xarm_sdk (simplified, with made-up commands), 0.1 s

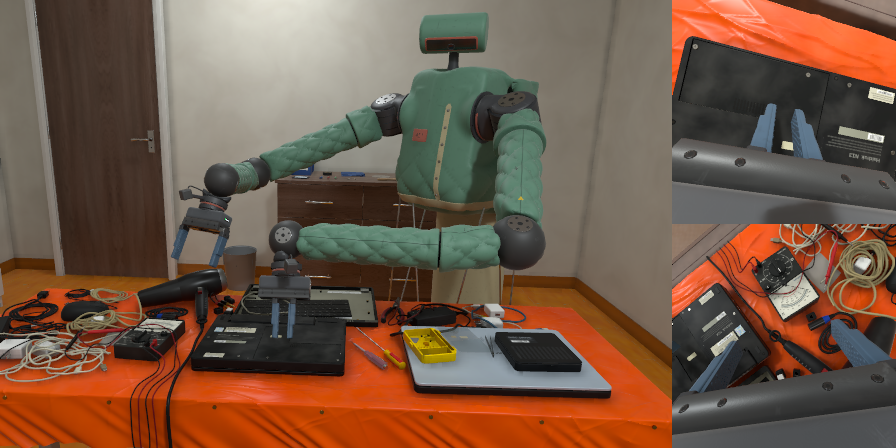R 945 -99 171, 49 18 -85, 35 -94 0, 110. L 882 174 56, 33 35 -88, 72 -69 0, 21. Camera 1463 961 530, -66 -71 -23, -74 68 2
right.set_servo_cartesian([944.7, -98.9, 171.1, 179.9, -31.5, 20.2])
right.set_gripper_position(850)
left.set_servo_cartesian([882.1, 173.9, 55.8, -179.8, -28.9, 46.1])
left.set_gripper_position(160)

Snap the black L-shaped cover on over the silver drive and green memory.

right.set_servo_cartesian([945.0, -98.8, 170.9, 179.9, -31.5, 20.3])
left.set_servo_cartesian([880.1, 203.0, 55.2, -179.8, -28.9, 46.0])
left.set_gripper_position(124)
